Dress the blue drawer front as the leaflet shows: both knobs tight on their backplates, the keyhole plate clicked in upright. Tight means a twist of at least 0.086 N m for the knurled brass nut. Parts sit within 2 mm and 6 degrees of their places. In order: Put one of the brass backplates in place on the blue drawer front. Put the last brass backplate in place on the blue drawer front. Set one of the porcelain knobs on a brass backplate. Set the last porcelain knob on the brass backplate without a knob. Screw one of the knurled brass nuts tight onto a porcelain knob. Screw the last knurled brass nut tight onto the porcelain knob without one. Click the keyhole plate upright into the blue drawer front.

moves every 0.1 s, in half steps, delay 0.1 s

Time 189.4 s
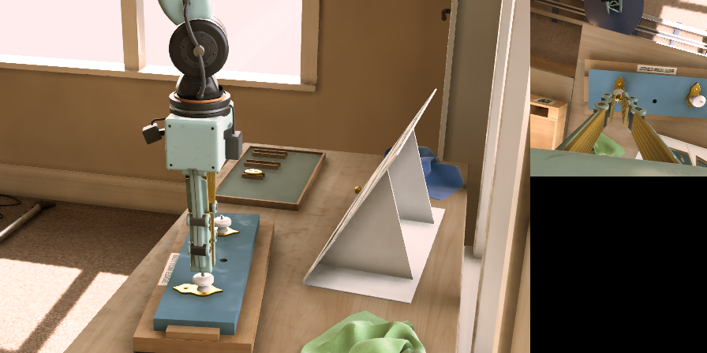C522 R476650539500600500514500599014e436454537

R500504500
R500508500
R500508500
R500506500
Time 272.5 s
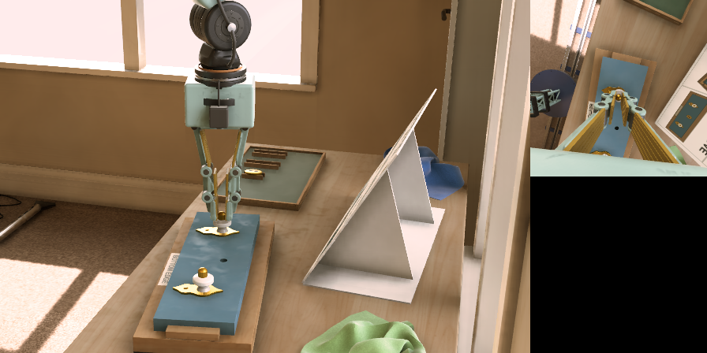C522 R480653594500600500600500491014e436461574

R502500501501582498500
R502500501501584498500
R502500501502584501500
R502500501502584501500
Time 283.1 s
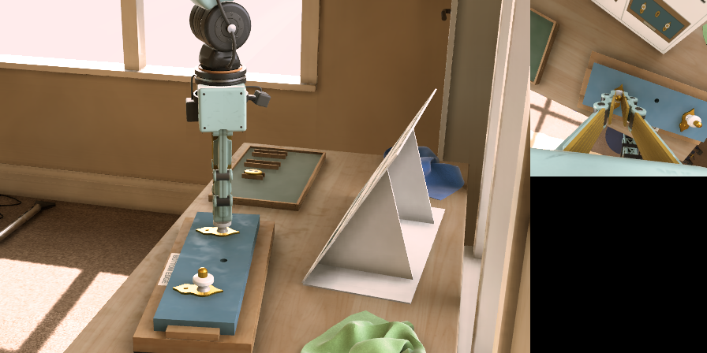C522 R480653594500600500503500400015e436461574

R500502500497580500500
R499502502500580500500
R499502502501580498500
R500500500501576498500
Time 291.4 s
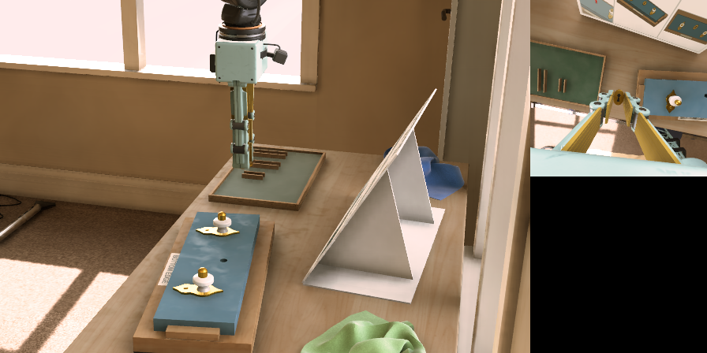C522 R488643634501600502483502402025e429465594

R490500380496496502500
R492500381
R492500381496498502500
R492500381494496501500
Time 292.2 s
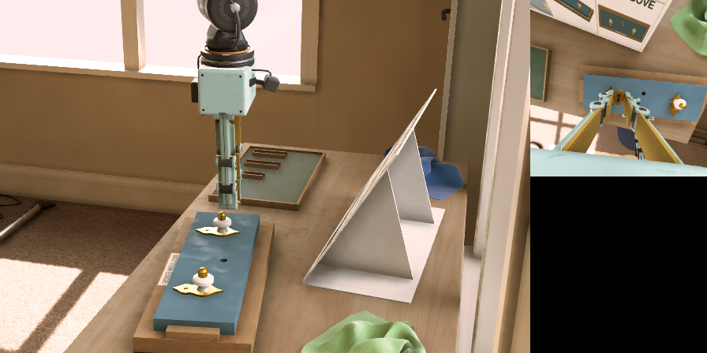C522 R484643583500600502488502401025e431455565

R492544411494496501500
R498564442496496499500
R500564473
R500546490496498499500
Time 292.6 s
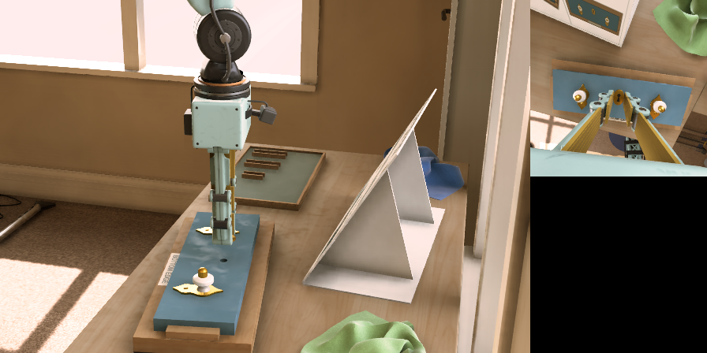C522 R482653567500600502491502400025e438458555

R500524500
hold
hold
hold
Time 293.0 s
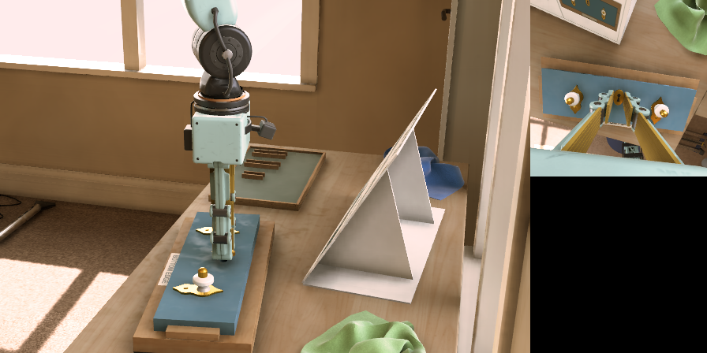C522 R482658566500600500492500400025e443462556

R500504500
R500508500
R500510500
R500510500
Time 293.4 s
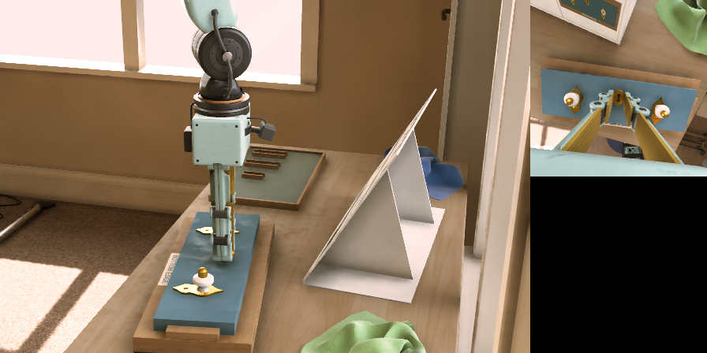C522 R482658566500600500492500400025e443463556

hold
hold
hold
hold
R500504500
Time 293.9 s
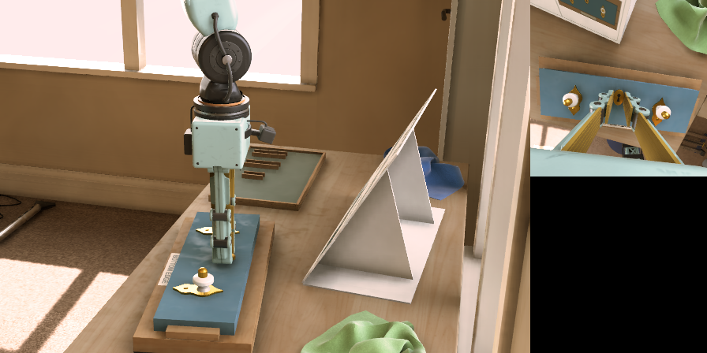C522 R482659566500600500492500400025e444463557

R500508500
R500510500
R500510500
hold
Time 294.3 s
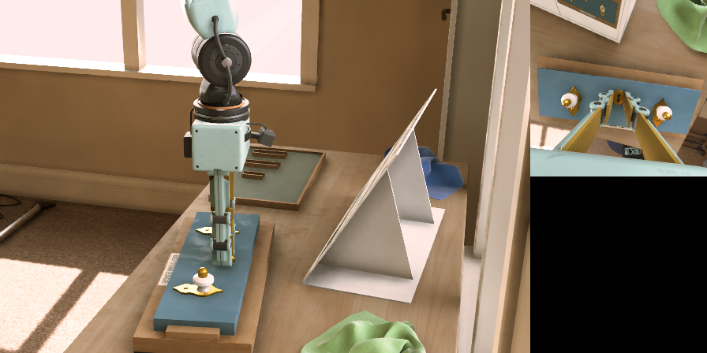C522 R482661566500600500492500400025e445464557

hold
hold
R502506501
R502502501
R502500501
R500498500
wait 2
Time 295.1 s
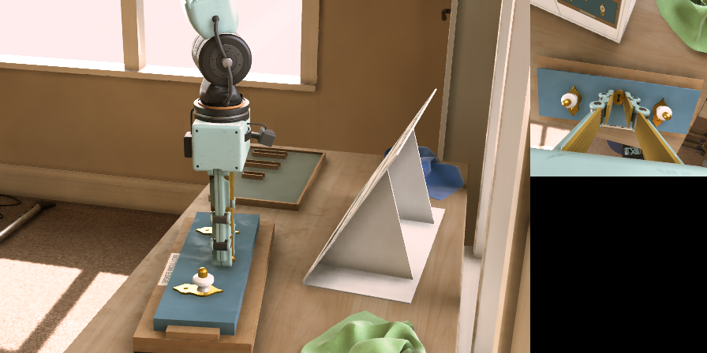C522 R482661566500600500492500400025e445464557

hold
R502500501
hold
R502500501500500500519
hold
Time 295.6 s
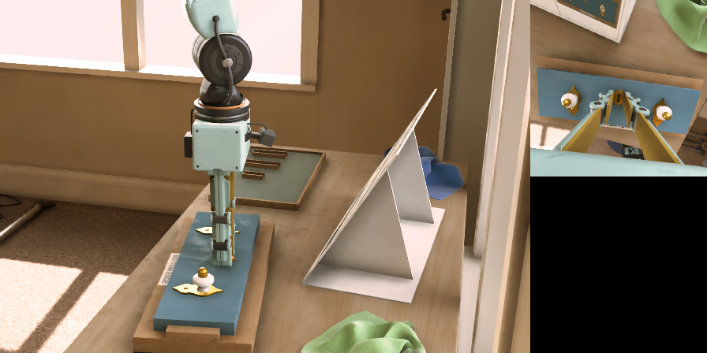C522 R482661566500600500492500400025e445464557

hold
R498502499
hold
hold
R500494500
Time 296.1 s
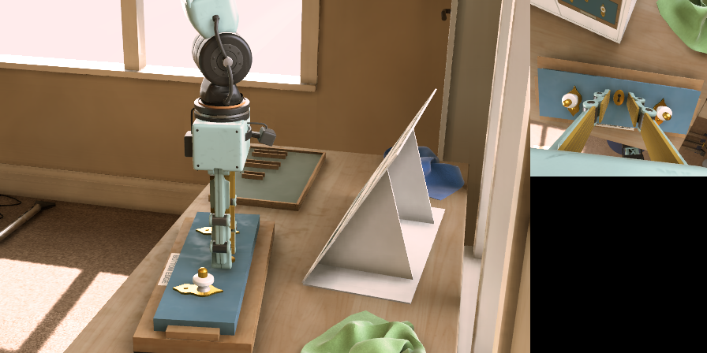C522 R482660566500600500492500400045e445464557

R500486500500500500490
R498486499500500500460
R498494499500500500460
R501500498500500500460
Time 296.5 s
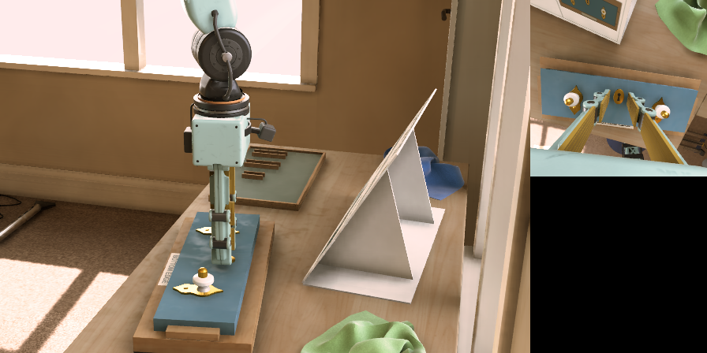C522 R482658566500600500492500400043e443463557

R500500500500500500470
hold
hold
hold
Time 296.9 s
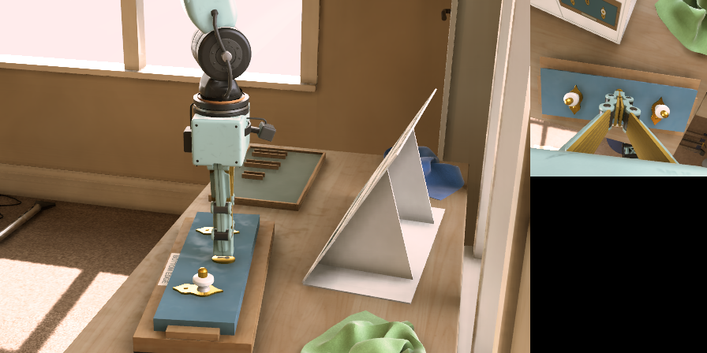C522 R482658566500600500492500400000e443463557

R500502500
R500504500
R500508500
R500508500
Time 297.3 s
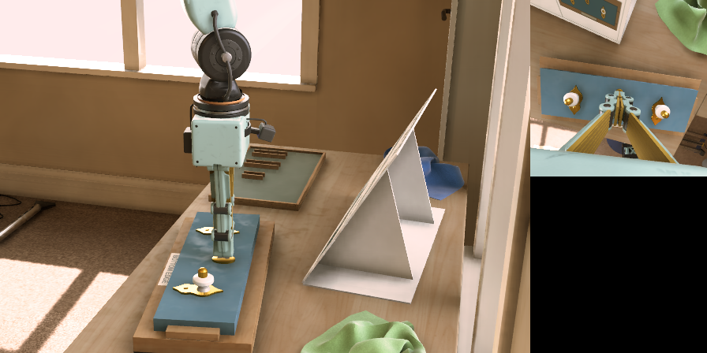C522 R482659566500600500492500400000e444463557

R500508500
R500508500
R500508500
R500508500
hold
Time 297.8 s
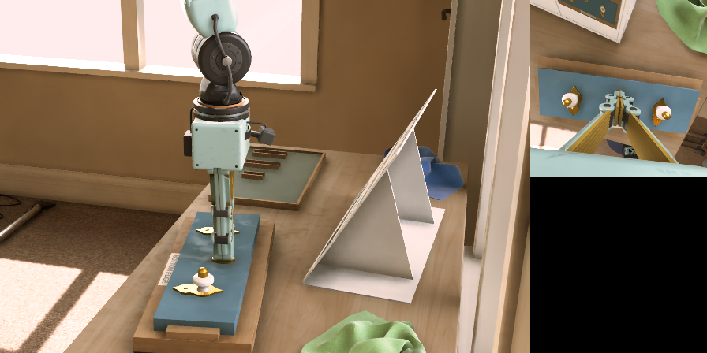C522 R482660566500600500492500400000e445464557

hold
R500500500
R500494500500500500538
R500492500
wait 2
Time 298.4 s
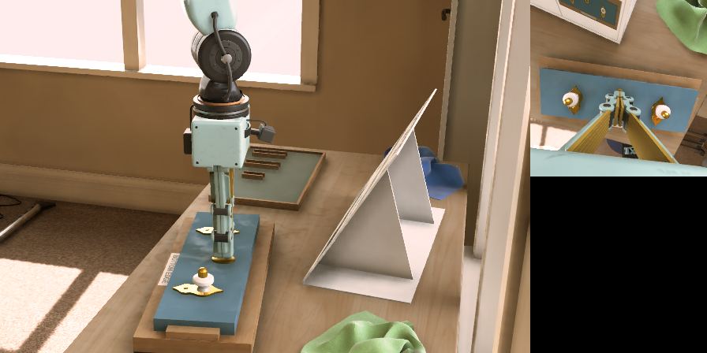C522 R482659566500600500492500400003e444463557

hold
hold
hold
hold
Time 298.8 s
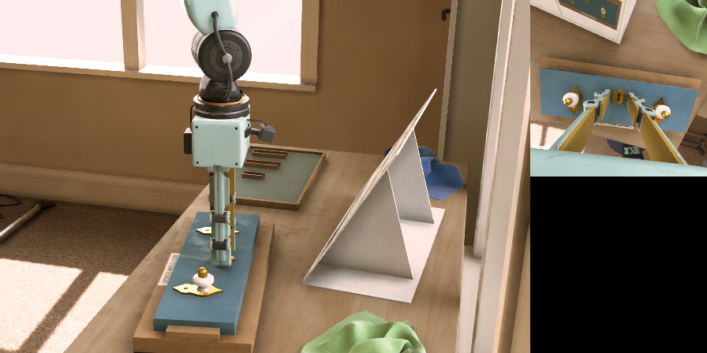C522 R482659566500600500492500400044e444463557

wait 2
R500486500500500500516
R501466498
R503438500
R508418499
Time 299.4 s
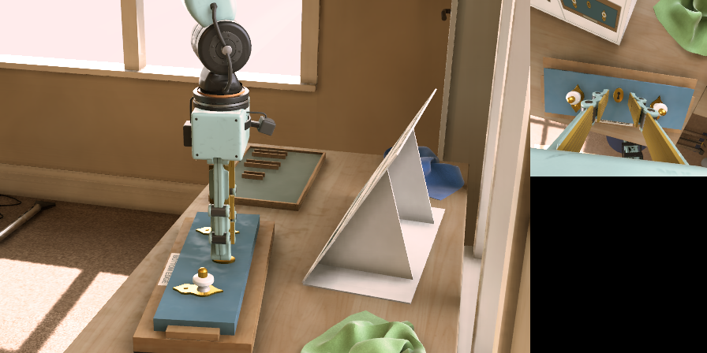C522 R482654566500600500492500400057e441461556

R521410495
R533416492
R533440492
R525464496
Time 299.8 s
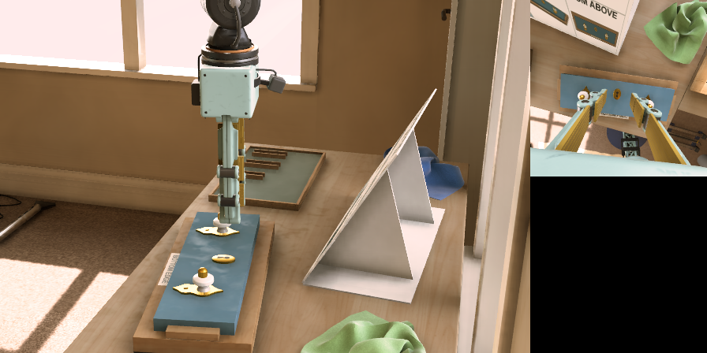C522 R486638565501600500492500400060e429450552

R514484498
hold
R500500500
hold
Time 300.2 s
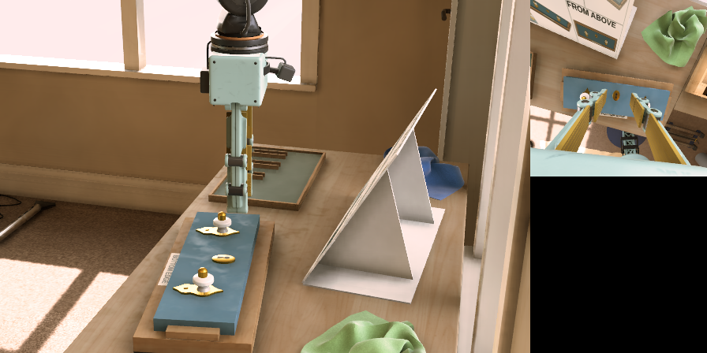C522 R489633564500600500492500400060e427449550

hold
hold
hold
hold
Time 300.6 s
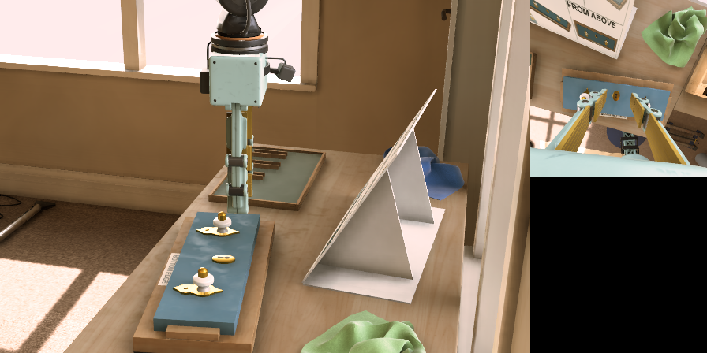C522 R490633564500600500492500400060e427449550

hold
hold
hold
hold
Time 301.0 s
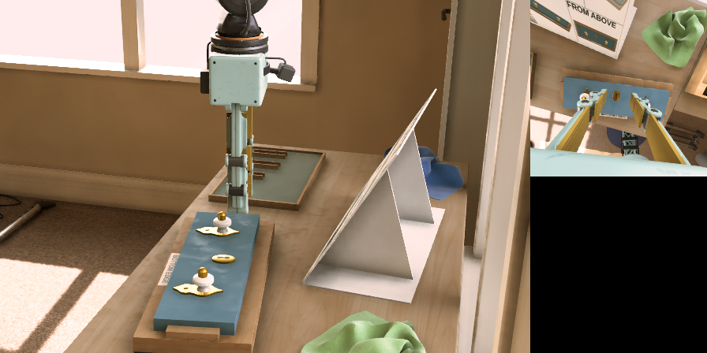C522 R490633564500600500492500400060e427449550

done
